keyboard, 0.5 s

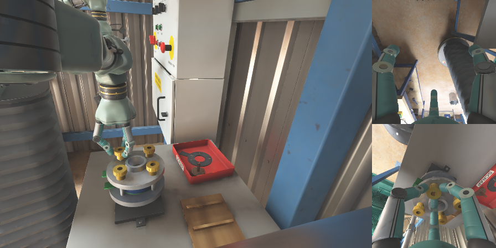R -163 301 449, 0 100 0, 95 0 31, 28, tips 0 -22 147, 19 10 147, -19 12 146. L -372 133 953, 0 100 0, 71 0 -71, 142, tips 0 82 147, 71 -41 147, -71 -41 147. Base. Camera 462, 2 43 90, 100 -5 0

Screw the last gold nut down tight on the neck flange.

R> e64 x17 thumb 0 10 -5 index -12 -7 -8 middle 11 -7 -6
